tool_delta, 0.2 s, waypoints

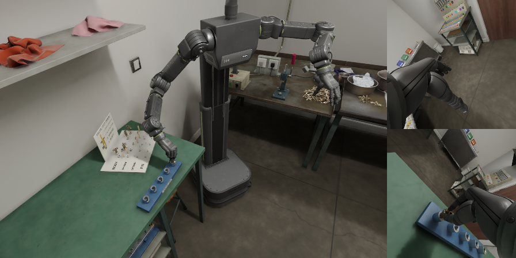R -162 801 751, -3 99 -15, 87 -4 -48, 2, tips 13 29 105, 13 50 106, 5 37 56, -8 35 49, -18 34 45. L 578 564 862, 0 100 0, -44 0 90, 81, tips 13 10 103, 18 -89 104, 3 -90 105, -11 -90 102, -24 -88 86. Base. Camera 880, -4 64 77, 100 6 0

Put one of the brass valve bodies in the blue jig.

R501499508500500500498t500507498i501491497m500500501r500500500l500500500 L500500500500500500500 B500500500
